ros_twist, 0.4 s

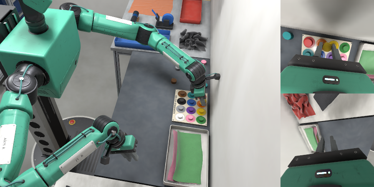R 512 -340 151, 42 0 -91, -91 -1 -42, 20. L 791 85 64, 34 0 -94, 0 -100 0, 31. Base. Camera 637 -818 1092, -13 65 -75, 98 19 0

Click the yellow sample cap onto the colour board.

right_twist: {linear: {x: 0.000, y: 0.000, z: 0.000}, angular: {x: 0.00, y: 0.00, z: 0.00}}
right_gripper: {position: 0.020}
left_twist: {linear: {x: 0.001, y: -0.060, z: -0.034}, angular: {x: 0.00, y: 0.00, z: 0.00}}
left_gripper: {position: 0.026}
cmd_vel: {linear: {x: 0.000, y: 0.000}, angular: {z: 0.000}}
